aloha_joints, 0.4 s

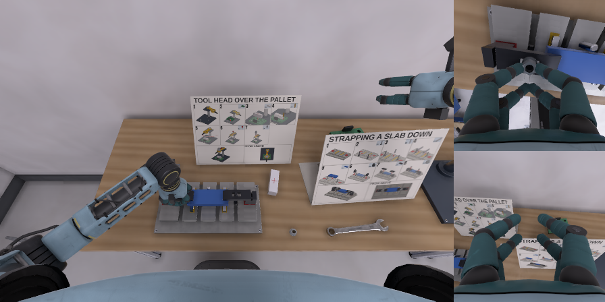R joints -28 71 41 127 66 -62 112, 498 -390 1268, 76 7 -64, 9 -100 0, 24, tips 19 -20 131, 19 20 131, -19 20 131, -19 -20 131. L joints 11 33 -45 106 30 -91 143, 360 167 911, 0 3 -100, 12 -99 -3, 13, tips 18 14 129, 19 -14 130, -19 -5 130, -19 5 130. Torso joints 902. Base. Head 0 57. Camera 123 -1 1588, 54 0 -84, 0 -100 0
[0.193, 0.582, -0.781, 1.851, 0.524, -1.581, 2.492, 0.11, 0.018, 0.014, 0.129, 0.019, -0.014, 0.130, -0.019, -0.005, 0.130, -0.019, 0.005, 0.130, -0.493, 1.234, 0.714, 2.222, 1.144, -1.078, 1.947, 0.21, 0.019, -0.020, 0.131, 0.019, 0.020, 0.131, -0.019, 0.020, 0.131, -0.019, -0.020, 0.131, 0.902, 0.000, 0.000, 0.000, -0.001, 0.999]

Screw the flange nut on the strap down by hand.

[0.279, 0.697, -0.897, 1.870, 0.621, -1.490, 1.926, 0.01, 0.018, -0.007, 0.118, 0.019, 0.020, 0.108, -0.019, 0.028, 0.105, -0.019, -0.027, 0.106, -0.493, 1.233, 0.714, 2.223, 1.144, -1.079, 1.946, 0.21, 0.019, -0.020, 0.131, 0.019, 0.020, 0.131, -0.019, 0.020, 0.131, -0.019, -0.021, 0.131, 0.902, 0.000, 0.000, 0.001, -0.001, 0.999]
